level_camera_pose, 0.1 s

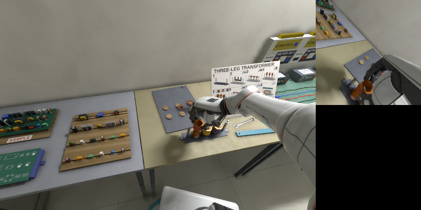R 206 582 423, 0 100 0, -52 0 85, 38, tips 21 35 176, 33 94 178, 9 93 177, -15 61 79, -31 59 72. Base. Camera 711, 0 73 68, 100 0 0
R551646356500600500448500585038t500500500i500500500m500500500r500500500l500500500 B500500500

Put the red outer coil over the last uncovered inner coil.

R552648356500600500448500585023t500516496i499492497m500492497r501500501l501500500
